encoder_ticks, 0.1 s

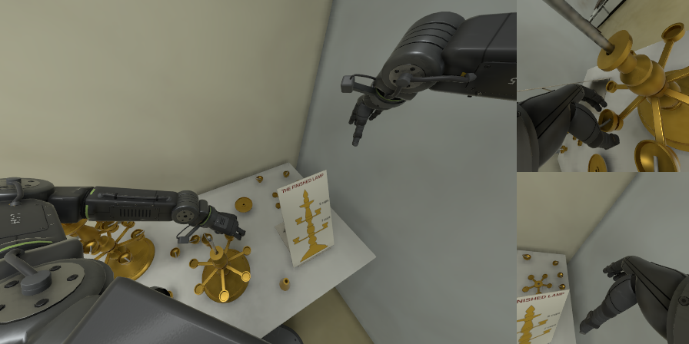R joints 131 29 -115 99 -90 66 -110, 556 -82 1206, 0 0 -100, 100 0 0, 81, tips 13 -10 103, 18 89 104, 3 90 105, -11 90 102, -24 88 86. L joints 56 77 -95 129 71 -29 -37, 345 200 867, 20 3 -98, -12 99 0, 50, tips 12 -8 105, 20 -71 106, 6 -71 105, -9 -34 55, -18 -33 49. Torso joints 768. Base. Camera 130 27 1440, 66 22 -72, 32 -95 0
3540,2376,736,3177,1023,2804,791,81,13,-10,103,18,89,104,3,90,105,-11,90,102,-24,88,86,2690,2922,973,3511,2853,1714,1625,50,12,-8,105,20,-71,106,6,-71,105,-9,-34,55,-18,-33,49,768,0,0,2048

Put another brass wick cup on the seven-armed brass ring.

3540,2376,736,3177,1023,2805,791,81,13,-10,103,18,89,104,3,90,105,-11,90,102,-24,88,86,2693,2926,975,3515,2859,1709,1623,51,12,-8,105,20,-71,106,6,-71,105,-9,-34,55,-17,-33,49,768,0,0,2048
